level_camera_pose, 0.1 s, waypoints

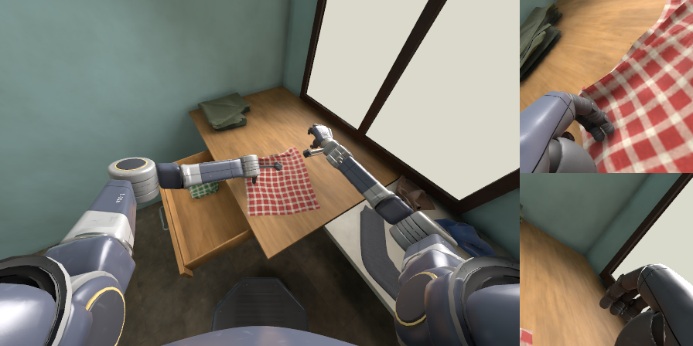R 242 546 627, -6 81 59, -8 -59 80, 47, tips 15 16 124, 21 78 126, 4 78 125, -13 78 122, -28 80 109. L -27 632 475, 0 100 1, 5 1 -100, 46, tips 15 -16 124, 23 -78 125, 7 -77 125, -10 -40 66, -21 -40 59. Base. Head 0 52. Camera 1407, 0 79 62, 100 0 0
R560636407494581559492441580047t500500500i500500500m500500500r500500500l500500500 L493658369500600501505501400046t500500500i500500500m500500500r500500500l500500500 B500500500 E500500

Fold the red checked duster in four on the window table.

R560637407494581558491442581048t500499500i501500500m500501500l500499501 L493659369500600502505502400045t500499500l499500500 B499500501 E501502
